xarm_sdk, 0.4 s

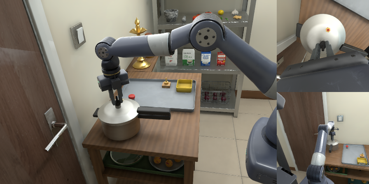R 668 167 999, 0 0 -100, -58 -82 0, 21. Base. Camera 167 746 1486, 48 -71 -52, -86 -51 -10
arm.set_servo_cartesian([668.1, 166.7, 999.4, 179.8, -0.1, -35.4])
arm.set_gripper_position(158)
base.move(0.0, 0.0, 0.0)

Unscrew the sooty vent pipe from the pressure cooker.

arm.set_servo_cartesian([667.9, 168.0, 999.5, 179.7, 0.0, 4.0])
arm.set_gripper_position(259)
base.move(0.0, -0.1, 0.0)
